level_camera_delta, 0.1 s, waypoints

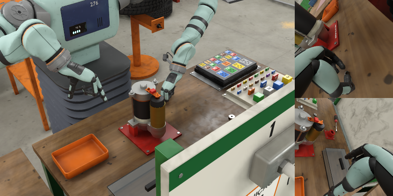R -177 535 724, 0 100 0, 98 0 -20, 60, tips 13 -11 103, 13 88 104, 5 37 63. L 52 793 1041, 0 100 0, 52 0 85, 8, tips 15 -25 91, 15 -54 92, 6 -37 61. Base. Camera 795, -2 60 80, 100 3 0

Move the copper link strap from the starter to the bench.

R500500499500500501499t500500500i500501500m500500500 L501497500500500500501t500500500i500500500m500500501 B500500500
